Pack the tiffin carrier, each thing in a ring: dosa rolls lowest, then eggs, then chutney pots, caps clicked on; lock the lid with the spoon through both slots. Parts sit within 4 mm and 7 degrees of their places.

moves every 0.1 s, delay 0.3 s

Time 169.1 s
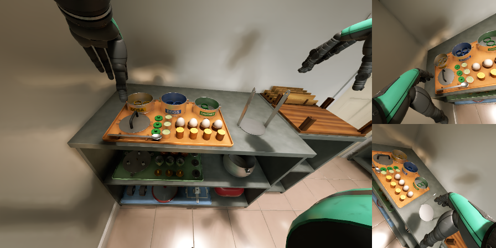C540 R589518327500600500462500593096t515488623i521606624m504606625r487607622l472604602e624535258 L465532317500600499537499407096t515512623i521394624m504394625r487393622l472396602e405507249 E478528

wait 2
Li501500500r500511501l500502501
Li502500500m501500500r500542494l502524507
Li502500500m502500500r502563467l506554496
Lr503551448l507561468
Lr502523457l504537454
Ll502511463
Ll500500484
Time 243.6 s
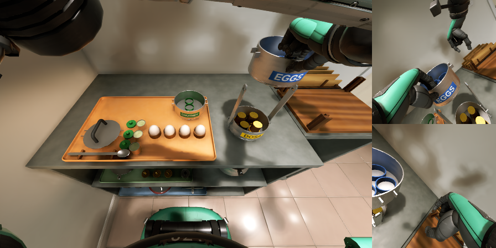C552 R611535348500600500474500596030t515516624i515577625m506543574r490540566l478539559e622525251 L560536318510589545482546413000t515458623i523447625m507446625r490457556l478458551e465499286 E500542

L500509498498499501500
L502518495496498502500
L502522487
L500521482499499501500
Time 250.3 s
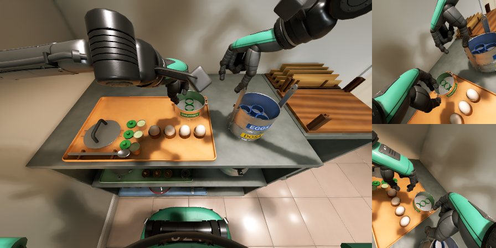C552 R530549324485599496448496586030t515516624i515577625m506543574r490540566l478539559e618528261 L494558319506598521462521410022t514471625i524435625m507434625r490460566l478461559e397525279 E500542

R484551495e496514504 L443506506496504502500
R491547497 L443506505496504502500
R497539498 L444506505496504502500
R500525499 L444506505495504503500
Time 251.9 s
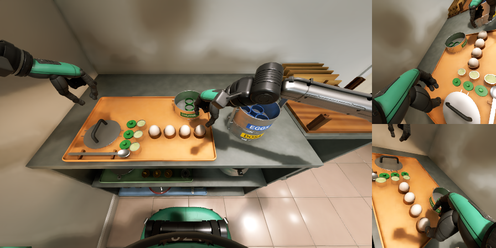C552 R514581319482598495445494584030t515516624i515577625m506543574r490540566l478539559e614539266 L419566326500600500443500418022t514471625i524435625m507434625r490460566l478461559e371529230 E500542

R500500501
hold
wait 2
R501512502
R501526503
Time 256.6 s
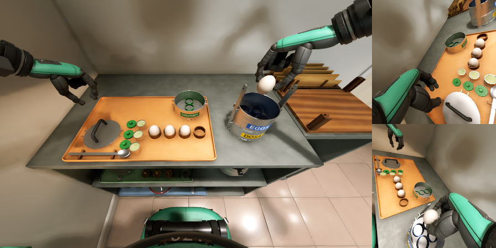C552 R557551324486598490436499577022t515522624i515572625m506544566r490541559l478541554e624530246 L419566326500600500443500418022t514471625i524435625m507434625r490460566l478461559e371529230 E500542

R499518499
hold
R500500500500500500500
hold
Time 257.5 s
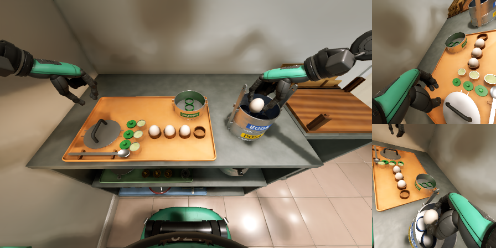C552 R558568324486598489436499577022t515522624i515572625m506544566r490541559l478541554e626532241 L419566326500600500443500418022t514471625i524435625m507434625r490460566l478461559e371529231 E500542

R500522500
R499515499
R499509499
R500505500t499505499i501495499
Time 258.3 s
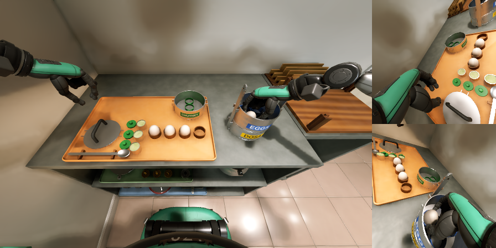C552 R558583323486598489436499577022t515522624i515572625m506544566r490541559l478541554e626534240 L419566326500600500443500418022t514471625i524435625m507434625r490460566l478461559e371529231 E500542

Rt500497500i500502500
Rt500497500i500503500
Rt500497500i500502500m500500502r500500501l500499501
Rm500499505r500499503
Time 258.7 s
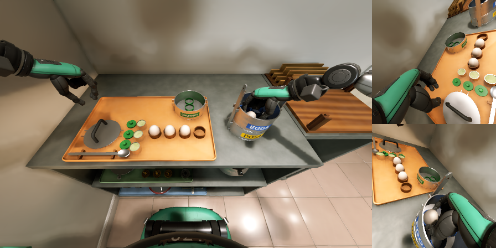C552 R559583324486598489436499577024t515520624i515574625m506544566r490541559l478541554e626534240 L419566326500600500443500418022t514471625i524435625m507434625r490460566l478461559e371529231 E500542

Rm500500506r500498503l500500502
Rm500500505r500498503l500500502
Rm500500503r500500502
Rm500500502r500500502l500500502
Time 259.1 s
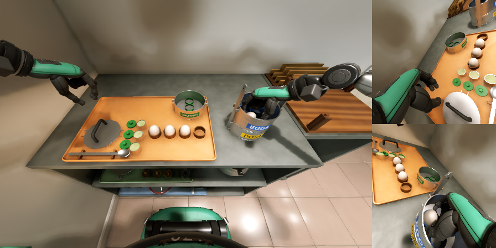C552 R559583324486598489436499577029t515517624i515577625m506544568r490541560l478540554e626534240 L419566326500600500443500418022t514471625i524435625m507434625r490460566l478461559e371529231 E500542

Rr500500502
Rm500500501r500500502l500500502
R500498500r500501502l501499502
R500487500
R500473500
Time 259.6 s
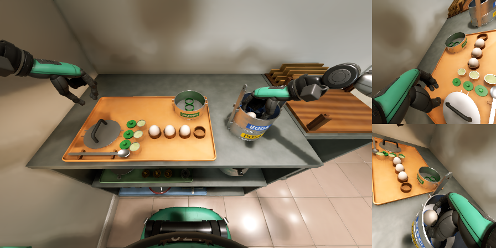C552 R559583324486598489436499577029t515517624i515577625m506544574r490539565l478541558e626534240 L419566326500600500443500418022t514471625i524435625m507434625r490460566l478461559e371529231 E500542

R500458499e500491502
R500450499e499489505
R499445500
R497446500
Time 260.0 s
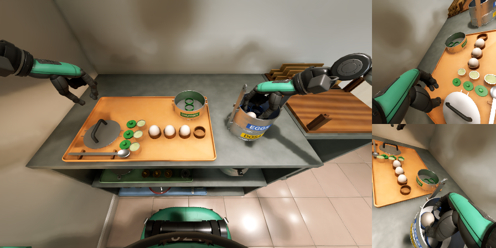C552 R559576324486598489436499577029t515517624i515577625m506544574r490540566l479540559e626534240 L419566326500600500443500418022t514471625i524435625m507434625r490460566l478461559e371529230 E500542

R488449499
R478456499t500499500i500501500
R464475498500501501500
R455497498500503502500
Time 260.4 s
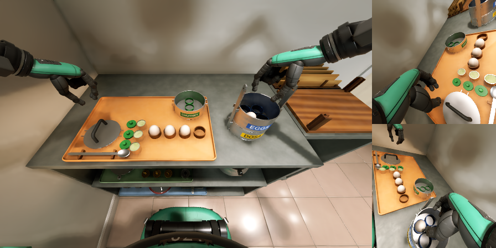C552 R558555323486598490436499577029t515517624i515577625m506544574r490540566l479540559e626530243 L419566326500600500443500418022t514471625i524435625m507434625r490460566l478461559e371529231 E500542

R451516497500503503500
R453526497500503502500
R455531497500503502500
R456532497500503502500e487506522
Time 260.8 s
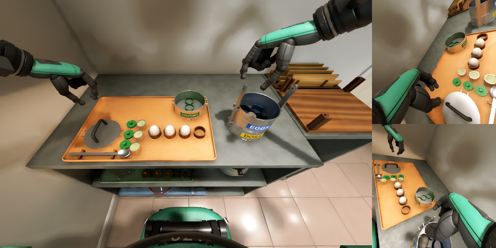C552 R543547323484598490438498579030t515516624i515578625m506544574r490540566l479540559e622529252 L419566326500600500443500418022t514471625i524435625m507434625r490460566l478461559e371529231 E500542

R456532497500502502500e486507523
R456531497501502502500e484509524
R456532497500502502500
R457532498500503503500
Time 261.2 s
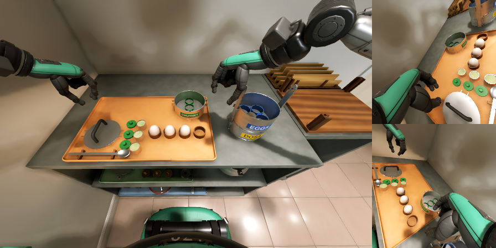C552 R524560322481598490441497581030t515516624i515578625m506544574r490540566l479540559e618532261 L419566326500600500443500418022t514471625i524435625m507434625r490460566l478461559e371529231 E500542

R462537498
R469539498501502502500
R481537499
R491530499
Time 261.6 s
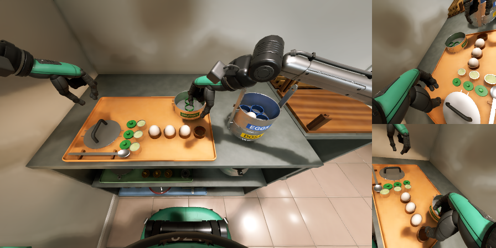C552 R506573321478597490444496583030t515516624i515578625m506544574r490540566l479540559e610537272 L419566326500600500443500418022t514471625i524435625m507434625r490460566l478461559e371529231 E500542

R499517499
hold
R501500500
hold
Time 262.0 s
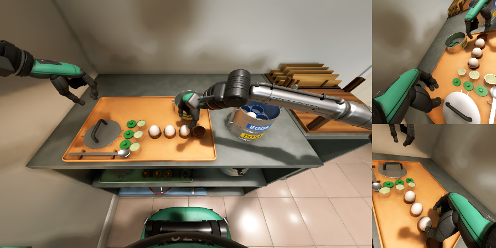C552 R499586320477597491445495583030t515516624i515578625m506544574r490540566l479540559e604544276 L419566326500600500443500418022t514471625i524435625m507434625r490460566l478461559e371529230 E500542

R500501500e500497501
R500508500
R500516501
R500521501
R501522500
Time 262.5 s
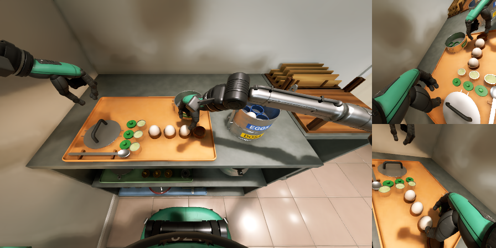C552 R499587320477597491445495583030t515516624i515578625m506544574r490540566l479540559e604544276 L419566326500600500443500418022t514471625i524435625m507434625r490460566l478461559e371529231 E500542

R500520500
R500517500
R500510500
hold
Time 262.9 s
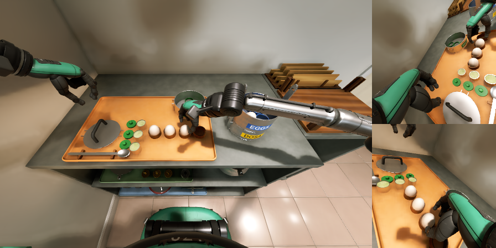C552 R499595320477597491445495583030t515516624i515578625m506544574r490540566l479540559e604547275 L419566326500600500443500418022t514471625i524435625m507434625r490460566l478461559e371529230 E500542

hold
Rt500503500i500497500
Rt500509500i500492500
Rt500512500i500488500
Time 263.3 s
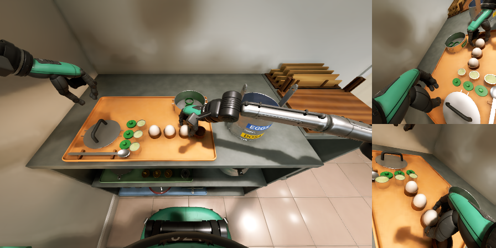C552 R499600320477597491445495583030t515516624i515578625m506544574r490540566l479540559e604550275 L419566326500600500443500418022t514471625i524435625m507434625r490460566l478461559e371529230 E500542

Rt501504499i501496499m500500499r500500499
Rt501504499i501495499m500500497r500500497l500500498
Rt501508498i501492498
Rt500508499i500493499m500500497r500500497l500500497
Rm500500497r500500497
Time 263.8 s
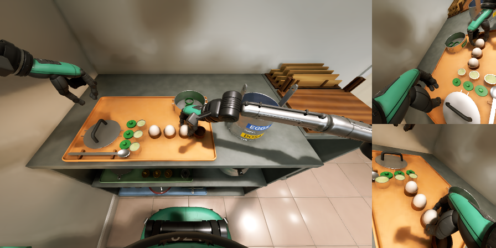C552 R499599320477597491445495583022t515521625i515573626m506544574r490540566l479540559e604549275 L419566326500600500443500418022t514471625i524435625m507434625r490460566l478461559e371529231 E500542

Rm500500497l500500498
Ri501493499m500500497r500500497l500501498
hold
R500498500
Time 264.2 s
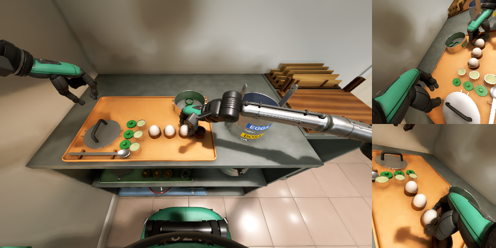C552 R499599320477597491445495583021t515522624i515572625m506544570r491540562l479540556e604549275 L419566326500600500443500418022t514471625i524435625m507434625r490460566l478461559e371529231 E500542

R500486500m500500499r499501499l500500499
R500472500
R500457500e502480504
R501448500e502475505
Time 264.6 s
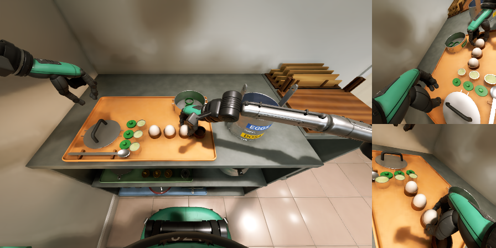C552 R499599320477597491445495583021t515522624i515572625m506544567r491540560l478541554e604549275 L419566326500600500443500418022t514471625i524435625m507434625r490460566l478461559e371529231 E500542

R504443501e503474503
R509445502
R513452503
R516462503499502500500
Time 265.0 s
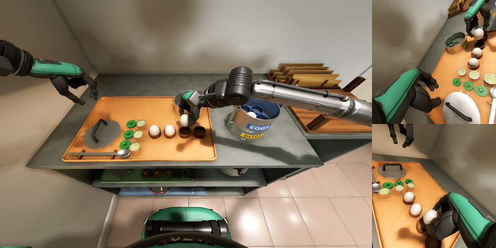C552 R500581321477597491445494584021t515522624i515572625m506544566r490541559l478541554e605542276 L419566326500600500443500418022t514471625i524435625m507434625r490460566l478461559e371529230 E500542

R516472504499509500500
R516479504499516500500
R516482503500519500500
R518482503500520500500
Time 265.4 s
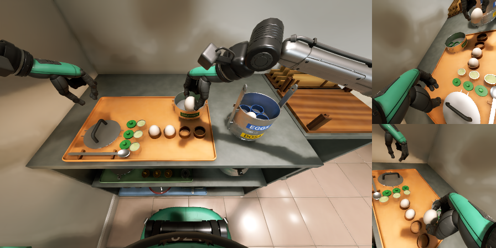C552 R505563322477597491447495585021t515522624i515572625m506544566r490541559l478541554e607535275 L419566326500600500443500418022t514471625i524435625m507434625r490460566l478461559e371529231 E500542

R521483504499520500500
R523483506499519500500e505488494
R525483506499519500500
R527482506499520500500
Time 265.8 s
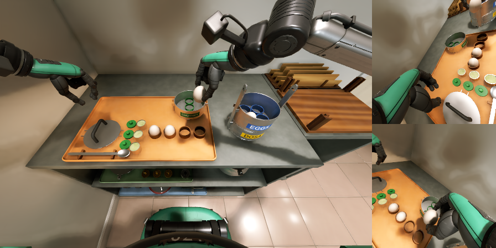C552 R512556323475597497472495596021t515522624i515572625m506544566r490541559l478541554e609531273 L419566326500600500443500418022t514471625i524435625m507434625r490460566l478461559e371529231 E500542

R528482506499520500500
R528482506499519499500
R527483506499519499500
R526485506499520500500
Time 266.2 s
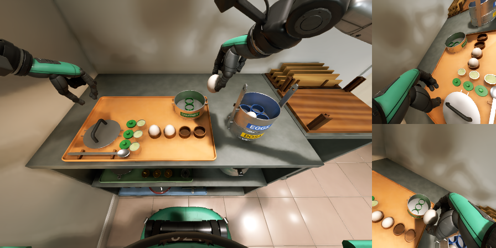C552 R521550326474597502495496600021t515522624i515572625m506544566r490541559l478541554e612527270 L419565325500600500443500418022t514471625i524435625m507434625r490460566l478461559e371529230 E500542

R524487505500520500500
R522489505500519500500
R520490504499519499500e497490502
R519493504499520499500
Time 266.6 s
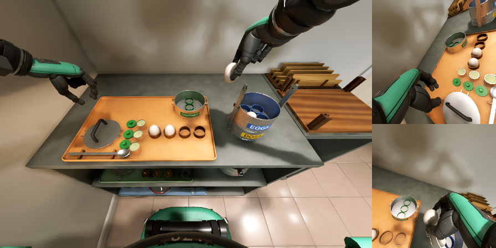C552 R533542329476597509527498596021t515522624i515572625m506544566r490541559l478541554e613524268 L419565325500600500443500418022t514471625i524435625m507434625r490460566l478461559e371529230 E500542

R517495504499520499500
R516497504499519500500
R515499503499519500500
R515501503499519500500e495493504
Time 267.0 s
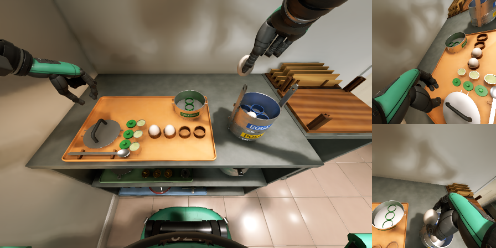C552 R542539331480597514552498585021t515522624i515572625m506544566r490541559l478541554e612521268 L419565325500600500443500418022t514471625i524435625m507434625r490460566l478461559e371529230 E500542

R516504504500515500500e499490498
R519509505500510500500
R523524505500505500500
R524538505
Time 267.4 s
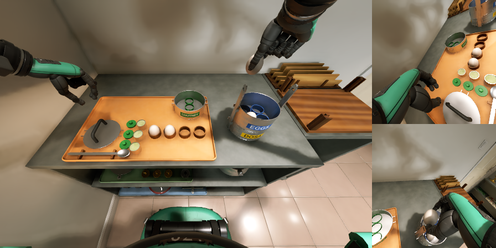C552 R547539332483597517571500571021t515522624i515572625m506544566r490541559l478541554e610520270 L419566325500600500443500418022t514471625i524435625m507434625r490460566l478461559e371529230 E500542

R518550504
R510552502
R503544500
R500533499e503507496
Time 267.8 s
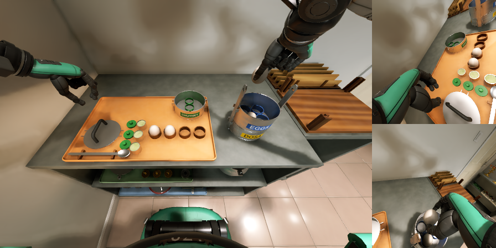C552 R557551335484597519577500564021t515522624i515572625m506544566r490541559l478541554e614522266 L419566326500600500443500418022t514471625i524435625m507434625r490460566l478461559e371529231 E500542

R500518500
hold
hold
hold
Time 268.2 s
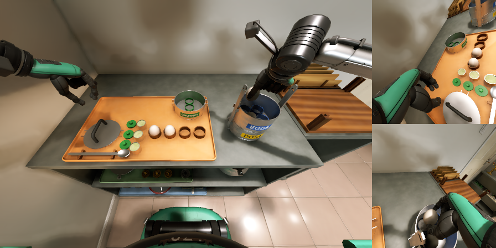C552 R558567335484597519577500564021t515522624i515572625m506544566r490541559l478541554e617528262 L419566326500600500443500418022t514471625i524435625m507434625r490460566l478461559e371529230 E500542

R499511499
R498523498
R499530498
R500528499
R500522499
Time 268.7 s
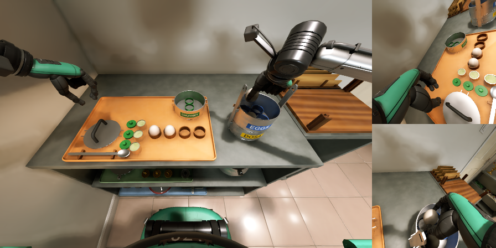C552 R559569335484597519577500564021t515522624i515572625m506544566r490541559l478541554e617529262 L419566326500600500443500418022t514471625i524435625m507434625r490460566l478461559e371529231 E500542

R500516499
R500510500
R500506500t500505499i501494499r500501500
Rt500502500i500498500r500501500
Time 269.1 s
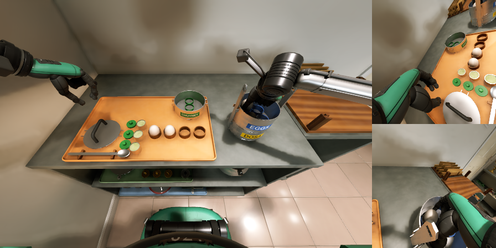C552 R558580335484597519577500564021t515522624i515572625m506544566r490541559l478541554e617533262 L419566326500600500443500418022t514471625i524435625m507434625r490460566l478461559e371529230 E500542

Rt500499500i500501500r500499500
Rt500499500i500501500r500499500
Rt500498500i500502500
Rt500497500i500502500
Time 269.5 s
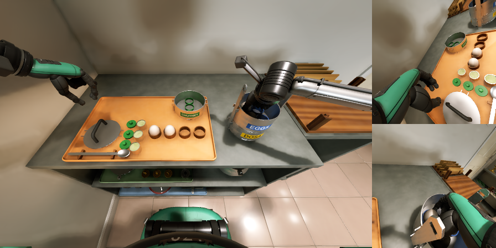C552 R558583335484597519577500564022t515522624i515572625m506544566r490542559l478541554e617534262 L419566326500600500443500418022t514471625i524435625m507434625r490460566l478461559e371529231 E500542

Rt500497500i500503500
Rt500497500i500502500m500500501r500500501l500500501
Rm500500504r500500502l500500502
Rm500500506
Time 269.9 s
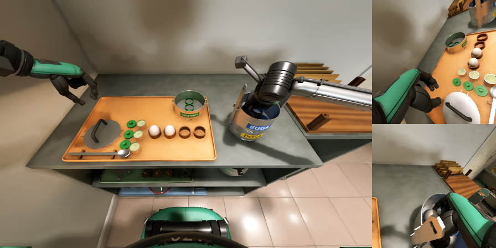C552 R558584335484597519577500564025t515519625i515575625m506544566r490541559l478540554e617534262 L419566326500600500443500418022t514471625i524435625m507434625r490460566l478461559e371529230 E500542

Rm500500506r500500502l500500502
Rr500500502
Rm500500502r500500502l500500502
Rr500500502
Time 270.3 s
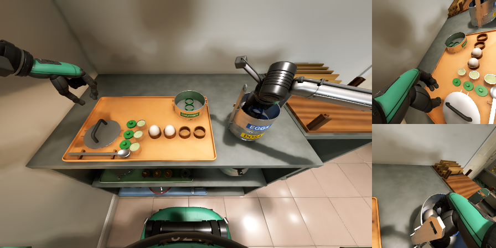C552 R558584335484597519577500564029t514517625i515577625m506544570r490541561l478540555e617534262 L419566326500600500443500418022t514471625i524435625m507434625r490460566l478461559e371529231 E500542

Rr500500502l501500502
R500498500r500500502
R500486500r500500502
R500470500l500499501
R500455500e499483501
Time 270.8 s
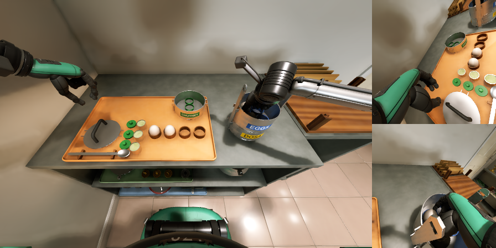C552 R558584335484597519577500564029t514516625i515577625m506543574r490540564l478540558e617534262 L419566326500600500443500418022t514471625i524435625m507434625r490460566l478461559e371529231 E500542

R500446500
R498442500
R495443499l501500500
R487450497
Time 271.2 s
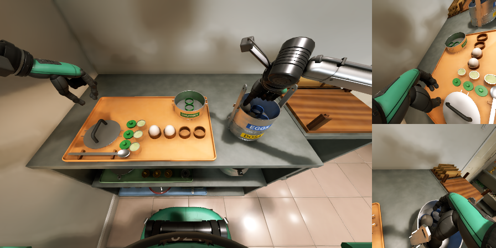C552 R558571335484597519577500564029t514516625i515577625m506543574r490540566l478539559e617531262 L419566326500600500443500418022t514471625i524435625m507434625r490460566l478461559e371529231 E500542

R479459496500499499500i500501500
R477475496500494497500e486485515
R478489496500489494500
R480500496499485492500
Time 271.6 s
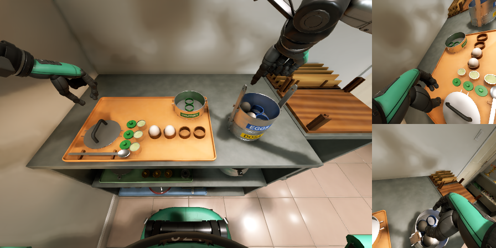C552 R555549334484597519577500564029t515516625i515577625m506543574r490540566l479539559e615524265 L419566326500600500443500418022t514471625i524435625m507434625r490460566l478461559e371529231 E500542

R479504496499483492500
R477508496499482492500
R473511495499481491500
R469516494500481491500
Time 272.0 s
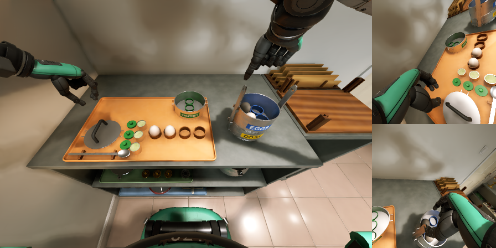C552 R547545333489598517568495573029t515516625i515578625m506544574r490540566l479539559e610520271 L419566326500600500443500418022t514471625i524435625m507434625r490460566l478461559e371529231 E500542

R467519494500482491500
R466522493499482491500e485500515
R465522493499482491500
R464522493500482491500
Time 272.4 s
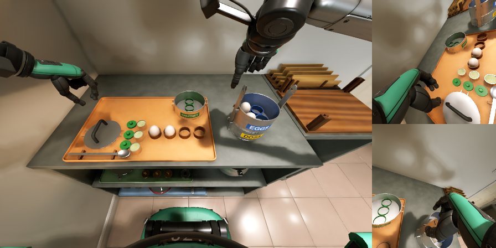C552 R535550330499599514542488590029t515516625i515578625m506544574r490540566l479539559e606520275 L419566326500600500443500418022t514471625i524435625m507434625r490460566l478461559e371529231 E500542

R464521493500481492500
R465522493499481492500
R465522493499482492500e476501515
R464523492499482491500
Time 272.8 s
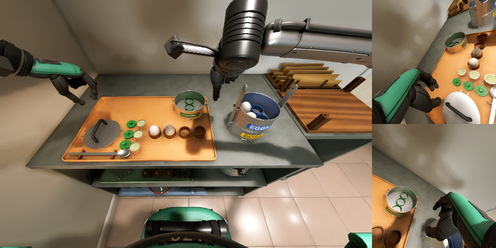C552 R521559327508599514516485597029t515516625i515578625m506544574r490540566l479539559e598520282 L419566326500600500443500418022t514471625i524435625m507434625r490460566l478461559e371529230 E500542

R464522492500482491500
R465522492500481491500
R465522493499482492500
R465522493499482492500e472504511
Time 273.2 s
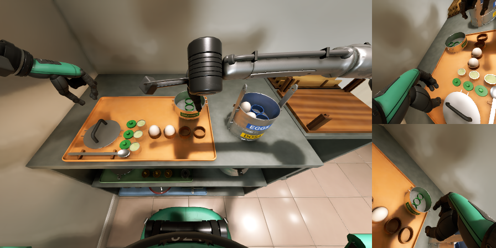C552 R507568324517597516488486598029t515516625i515578625m506544574r490540566l479539559e588521288 L419566326500600500443500418022t514471625i524435625m507434625r490460566l478461559e371529231 E500542

R466522492500482492500e472502509
R470519493500482492500
R475516494500484493500
R483518496499490495500
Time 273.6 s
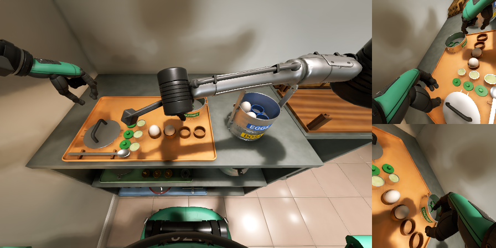C552 R493577322525595520462490592029t515516625i515578625m506544574r490540566l479539559e577523293 L419565325500600500443500418022t514471625i524435625m507434625r490460566l478461559e371529230 E500542

R490519497
R495513499
hold
hold
